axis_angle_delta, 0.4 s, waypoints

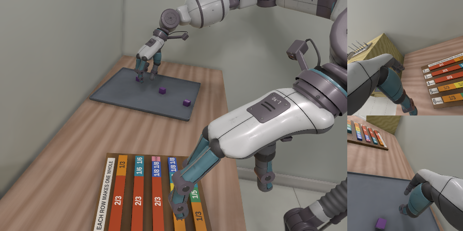R 700 -555 85, 1 1 -100, 79 61 2, 20, tips 21 30 153, 22 86 155, 9 55 93. L 650 233 262, 0 0 -100, -98 -18 0, 119, tips 22 14 152, 30 -130 154, 6 -130 154. Base. Camera 799 489 543, -19 -84 -51, -98 15 13

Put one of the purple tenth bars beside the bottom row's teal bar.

right position: 2.1 -12.8 -2.2; rotation: -0.07 0.03 1.00 9.8; gripper: 2.0; thumb: 0.0 0.0 0.0; index: 0.0 0.0 0.0; middle: 0.0 0.0 0.0
left position: 0.0 0.0 0.0
base: 0.0 0.0 0.0
